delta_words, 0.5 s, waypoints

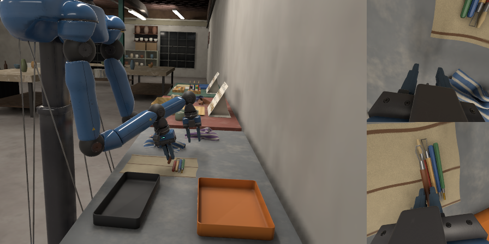R -43 484 1393, 29 95 8, 95 -29 -9, 12. L 75 460 1616, 17 99 -1, -98 17 5, 42. Base. Camera 1342, 1 22 98, 100 -4 0

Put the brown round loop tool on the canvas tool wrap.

R down 30 away 16 ccw 2 close 3 L left 1 up 1 B500500500
